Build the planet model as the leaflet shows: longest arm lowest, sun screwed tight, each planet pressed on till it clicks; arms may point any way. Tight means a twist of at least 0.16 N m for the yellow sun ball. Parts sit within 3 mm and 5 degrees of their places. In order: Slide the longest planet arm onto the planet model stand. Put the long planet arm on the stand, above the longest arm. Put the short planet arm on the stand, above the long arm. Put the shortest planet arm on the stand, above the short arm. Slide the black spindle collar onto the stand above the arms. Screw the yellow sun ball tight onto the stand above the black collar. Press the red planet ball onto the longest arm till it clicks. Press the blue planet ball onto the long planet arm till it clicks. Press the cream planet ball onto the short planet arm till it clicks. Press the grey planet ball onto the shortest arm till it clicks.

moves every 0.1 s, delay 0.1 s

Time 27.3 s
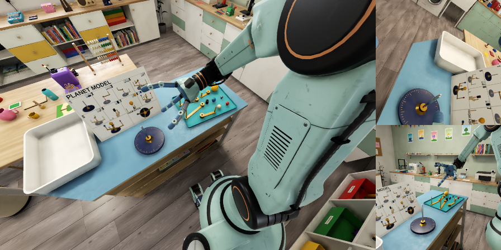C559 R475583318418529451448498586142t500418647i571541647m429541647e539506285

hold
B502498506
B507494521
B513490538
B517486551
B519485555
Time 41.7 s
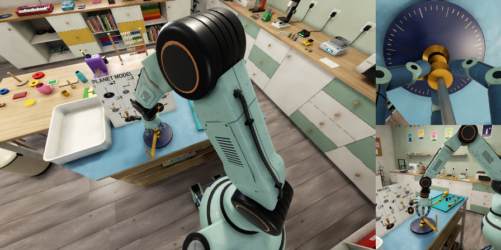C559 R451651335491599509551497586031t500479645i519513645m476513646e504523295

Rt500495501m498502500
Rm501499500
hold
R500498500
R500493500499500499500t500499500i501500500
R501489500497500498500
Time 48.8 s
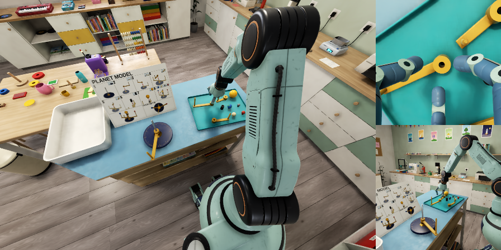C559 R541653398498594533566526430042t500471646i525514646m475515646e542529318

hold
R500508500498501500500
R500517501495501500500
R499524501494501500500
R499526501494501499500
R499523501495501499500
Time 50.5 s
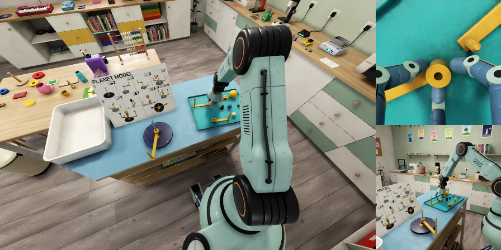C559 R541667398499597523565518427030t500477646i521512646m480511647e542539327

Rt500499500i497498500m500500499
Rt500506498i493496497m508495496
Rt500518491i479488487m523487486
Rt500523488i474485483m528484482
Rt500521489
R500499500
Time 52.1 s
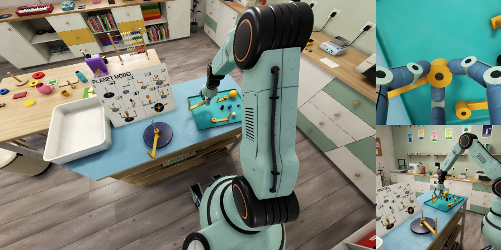C559 R527650388496598519588512454023t500481645i519510645m483509646e536526315

R466484477497482500500
R466485477497483500500t500526484
R467485477498483500500m536482472
R467484477498483501500
R467484477498483501500
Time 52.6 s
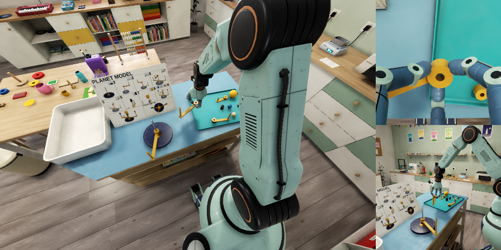C559 R508641375492599513598510485023t500483644i518511645m483509645e531519305

R466484477498482501500
R466484477498482501500
R466485477499483502500
R467484477499483502500
R467484477499482502500
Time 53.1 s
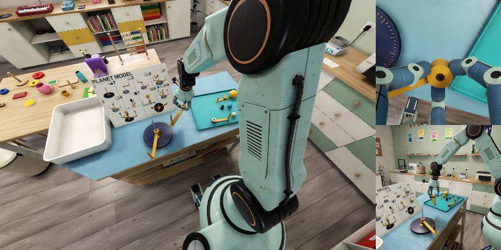C559 R489632362487599508598512518023t500483644i518511645m483509645e527514297

R466484477499482502500
R466485477499483502500
R467484478500483502500
R467484478500483502500t500523487i467481476m534484475
R467485478500483503500t500520489i470483479m532486479
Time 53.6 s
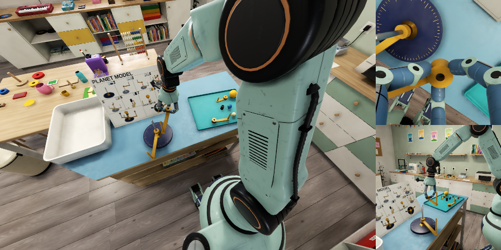C559 R471624348483598502586514549023t500483644i518511645m483509645e524511290

R469486479499484503500t500521489i469482478m532486478
R473487481500486503500t500524486i466481474m535484474
R478489485500489502500t500525485i465480472m536483472
R484492489500492502500t500523486i467482475m534484475
R490496493500494501500t500518491i473486482m528488482
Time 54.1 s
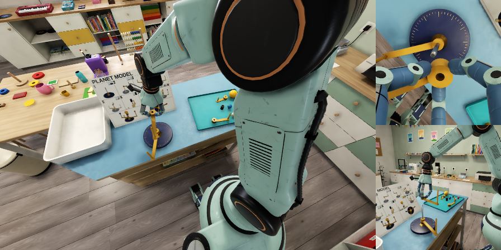C559 R455616337479598498568517571023t500482645i519510645m484510645e521510286

R495498497t500517492i473486483m527488483
R498499499
R500499500499500501500
hold
hold
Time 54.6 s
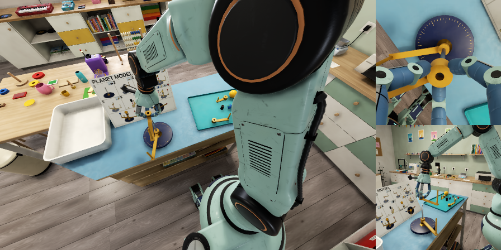C559 R452615335478597496564518575023t500482645i519510645m484510646e521510285

R500507500500500497500
R500514500500500495500
R500519500500500495500
R500519500500500496500
R500516499500500497500
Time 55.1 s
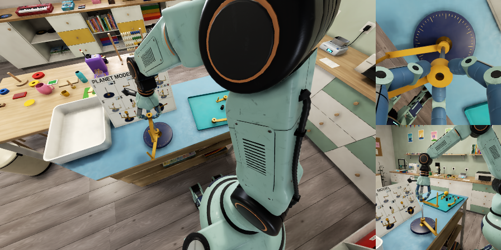C559 R452620335483598496565514575023t500482645i519510645m484510646e518512287

R501512500
R501511500
R500511500
R500512500
R500515500t500518491i472487483
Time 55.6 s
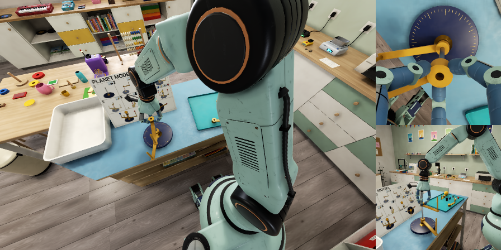C559 R452627335486599496565513575023t500482645i519510645m484510646e514515290

R500521500
R500527500
R500530500
R500531500
R500528500t500521489i469485479m530486480
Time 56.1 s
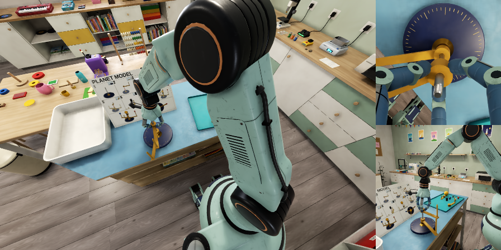C559 R452640335486599496565513575023t500482645i519511645m484510646e510520295

R500524500t500523486i466483475m533484476
R500517500t500522487i467484477m532484477
R500511500t500517491i473487483m527488483
R500505500
R500502500m528488483
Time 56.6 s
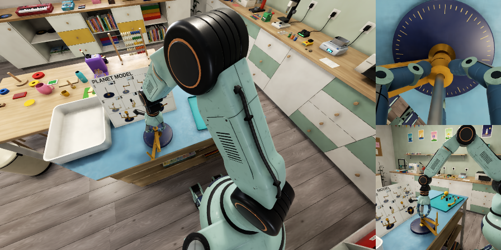C559 R452652335486599496565513575023t500482645i518511645m483510646e506525299

hold
hold
hold
Rt500509496i485493493m515494493
Rt500499500i499500500m501500500
Rt500498500i502501500m498501500
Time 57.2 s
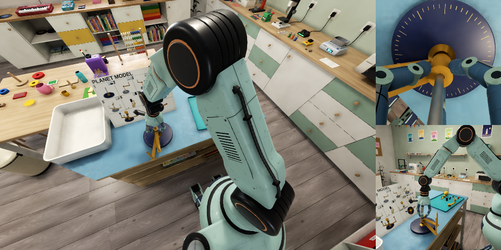C559 R452652335486599496565512575024t500482645i518511645m483510646e505525299

Rt500496500i503502500m497502500
Rt500493500i506503500m494504499
Rt500492501i506503501m493504500
Ri503501501m495502500
Rm498501501
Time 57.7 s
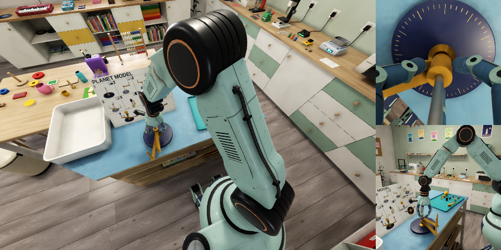C559 R452652335486599496565513575038t500474646i524515646m477514646e505525299

hold
R500499500
R500495500
R500487500
R500477500
R500467500
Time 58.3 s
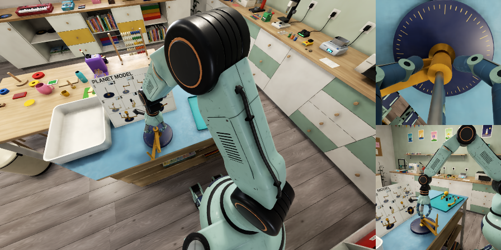C559 R452649335486599496565513575042t500471646i525515647m475515647e506524298

R502459500
R504452501500501500500
R516459504502503500500
R534479508505506499500
R545498512508508499500
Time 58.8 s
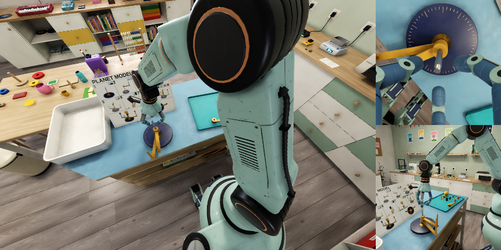C559 R455628336485599498567512573042t500471646i525515647m475515647e517514289

R550510513509509500500
R550516513508509500500
R550518513508508500500
R551518513507508499500
R550518513505509499500
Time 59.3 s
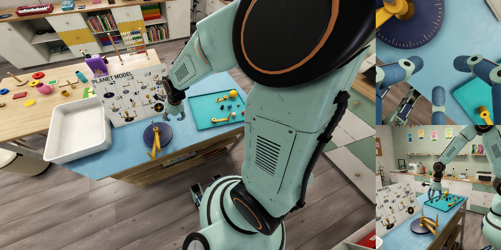C559 R482632344485598515578502563042t500471646i525515647m475515647e528508285

R550518513504509499500
R550518513503509499500
R550518514501508498500
R551518514500508498500
R550517514499509498500
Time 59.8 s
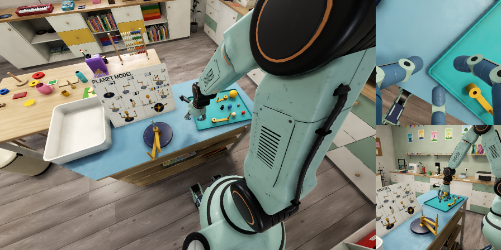C559 R509642351490597523587498549042t500471646i525515647m475515647e533509290

R550517514499509497500
R545516513499507497500
R538514511498506497500
R530511508499505498500
R521508506500504499500
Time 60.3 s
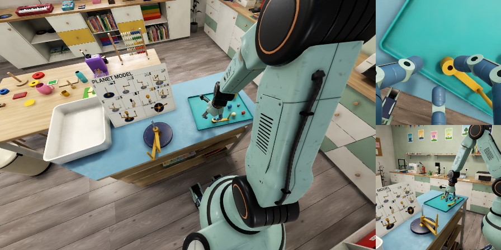C559 R534650358496598521593496536042t500471646i525515647m475515647e539514300

R512505503500503499500
R505502501
hold
R500500500
hold
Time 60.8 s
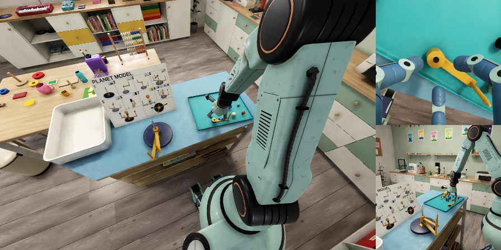C559 R541652360498598521594495532042t500471646i525515647m475515647e541516303

R500505501499500500500
R501513502497499499500
R501520503495499499500
R500525503495500500500
R500524502496500500500
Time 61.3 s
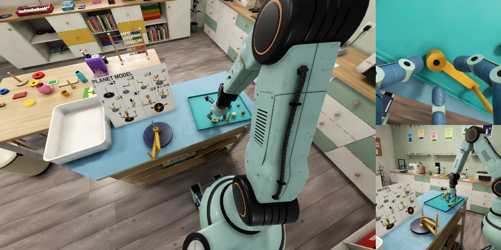C559 R541658361499599517594495534042t500471646i525515647m475515647e541519308

R501519501497500500500
R500511501
R500504500
R500501500
hold
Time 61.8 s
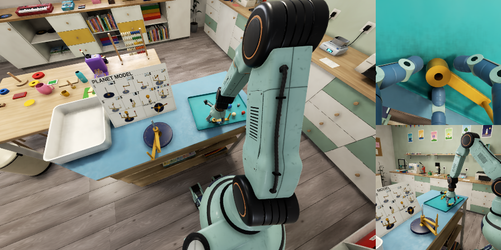C559 R541666361499599512594497533042t500471646i525515647m475515647e541525315

hold
Rt500505500i496497500m505497500
hold
Rt500505500i496497500m505497500
Rt500505500i495498500m505497500
Rt500505500i495498500m505497500
